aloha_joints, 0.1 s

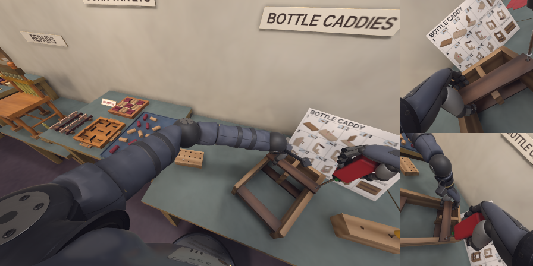R joints 72 91 -68 122 92 -49 -2, 461 -335 299, 11 4 -99, 83 54 11, 31, tips -7 23 121, 23 64 123, 6 73 125, -12 74 122, -27 68 109. L joints 73 -6 -94 65 45 -49 55, 569 -209 128, 1 -12 -99, -84 54 -7, 54, tips 15 -12 124, 21 -81 126, 4 -81 125, -13 -82 122, -28 -84 109. Torso joints 761. Base. Head 20 47. Camera 124 28 673, 64 23 -73, 34 -94 0
[1.268, -0.111, -1.634, 1.137, 0.793, -0.859, 0.960, 0.57, 0.015, -0.012, 0.124, 0.021, -0.081, 0.126, 0.004, -0.081, 0.125, -0.013, -0.082, 0.122, -0.028, -0.084, 0.109, 1.253, 1.582, -1.189, 2.127, 1.600, -0.862, -0.035, 0.32, -0.007, 0.023, 0.121, 0.023, 0.064, 0.123, 0.006, 0.073, 0.125, -0.012, 0.074, 0.122, -0.027, 0.068, 0.109, 0.761, 0.000, 0.000, 0.000, 0.346, 0.820]

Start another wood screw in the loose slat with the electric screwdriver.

[1.268, -0.115, -1.633, 1.129, 0.797, -0.857, 0.956, 0.57, 0.015, -0.012, 0.124, 0.021, -0.082, 0.126, 0.004, -0.082, 0.125, -0.013, -0.082, 0.122, -0.028, -0.084, 0.109, 1.247, 1.579, -1.197, 2.122, 1.597, -0.862, -0.034, 0.17, 0.010, 0.055, 0.113, 0.021, 0.050, 0.119, 0.005, 0.060, 0.120, -0.011, 0.070, 0.121, -0.027, 0.069, 0.109, 0.761, 0.000, 0.000, 0.000, 0.346, 0.820]
